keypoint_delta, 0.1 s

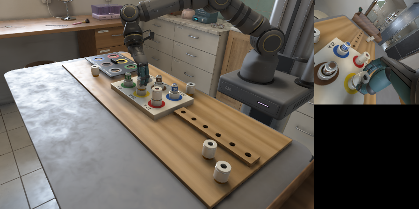R -40 321 690, 0 100 0, 32 0 -95, 36, tips 13 16 105, 20 63 105, 5 64 105. Base. Camera 408, 2 52 86, 100 -4 0

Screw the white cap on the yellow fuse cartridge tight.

R500501502497500490507500508t500501500i500495500m500496500 B500500500
